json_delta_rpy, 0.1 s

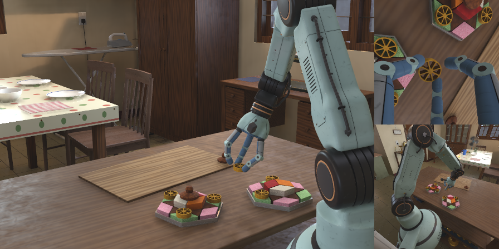R -259 -385 105, 33 -26 -91, -19 -96 21, 37, tips 0 -29 147, 19 11 145, -24 15 147. Base. Camera 846 243 551, -78 -57 -25, -59 81 -1

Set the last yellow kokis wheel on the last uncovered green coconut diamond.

{"arm": {"position": {"x": -10.8, "y": 24.1, "z": -1.2}, "rotation": {"roll": 0.0, "pitch": -0.1, "yaw": -0.3}, "grip": 0.16}}
